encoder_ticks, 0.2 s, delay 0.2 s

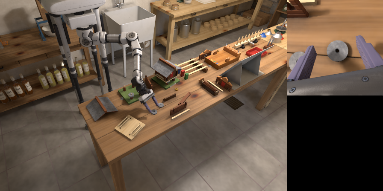R joints -57 95 115 91 134 43 -77, 914 182 867, 68 19 -71, 26 -97 0, 70. Torso joints 675. Base. Camera 1656 -376 1873, -61 39 -69, 54 84 0
1403,3130,3353,3080,3572,2537,1169,70,675,0,0,2048

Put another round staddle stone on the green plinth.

1418,3100,3371,3048,3603,2520,1155,60,674,0,0,2048
